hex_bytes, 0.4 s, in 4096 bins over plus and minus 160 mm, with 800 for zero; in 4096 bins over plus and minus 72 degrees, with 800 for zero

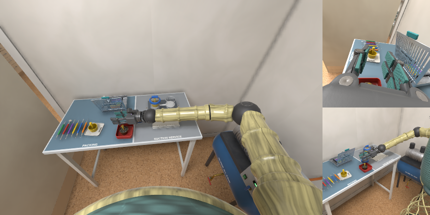R -285 605 544, -97 21 13, 15 6 99, 45. Camera 754, 0 69 73, 100 0 0

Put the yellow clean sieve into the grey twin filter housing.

94E7DEC3576F65885C6CF
